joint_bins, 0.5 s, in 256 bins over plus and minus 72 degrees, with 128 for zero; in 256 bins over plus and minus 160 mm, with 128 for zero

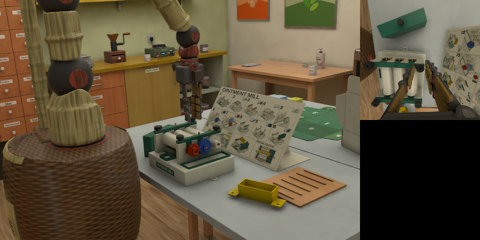R joints -8 -1 35 111 0 36 87, 458 57 873, 0 0 -100, 98 19 0, 29. Torso joints 144. Base. Camera -219 -1152 1254, 44 85 -28, 88 -47 -6

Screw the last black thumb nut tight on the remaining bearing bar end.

128 128 128 128 128 128 24 57 128 128 128 128
